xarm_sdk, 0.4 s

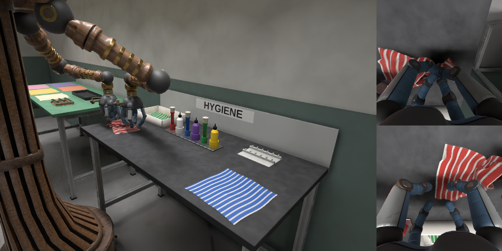R 517 -15 50, 0 0 -100, 71 71 0, 58, tips 0 -39 179, 39 0 179, 0 39 178, -39 0 179. L 451 165 40, 0 0 -100, -70 71 0, 0, tips 0 1 176, 15 -1 171, 5 -13 168, -6 -9 182. Base. Camera -206 -1243 529, 66 67 -33, 72 -70 2
right.set_servo_cartesian([516.6, -14.5, 50.0, 179.8, 0.0, 134.9])
right.set_gripper_position(251)
right.move_thumb(0.0, -38.6, 179.0)
right.move_index(38.8, 0.0, 179.2)
right.move_middle(0.3, 38.7, 178.4)
right.move_ring(-39.0, -0.3, 178.5)
left.set_servo_cartesian([451.1, 164.8, 40.1, -179.8, -0.1, -135.4])
left.set_gripper_position(0)
left.move_thumb(0.0, 1.2, 176.4)
left.move_index(14.7, -0.8, 171.3)
left.move_middle(4.7, -13.2, 168.1)
left.move_ring(-6.4, -9.0, 181.9)
base.move(0.0, 0.0, 0.0)

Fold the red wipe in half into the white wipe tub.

right.set_servo_cartesian([515.4, -10.0, 47.7, 179.8, 0.0, 134.9])
right.move_thumb(0.0, -38.8, 178.5)
right.move_index(39.2, -0.1, 179.3)
right.move_middle(0.3, 39.3, 178.4)
right.move_ring(-39.2, -0.3, 178.7)
left.move_thumb(0.0, -23.6, 156.8)
left.move_index(-10.0, -0.2, 153.5)
left.move_middle(0.3, 2.2, 157.8)
left.move_ring(45.7, 0.3, 140.1)
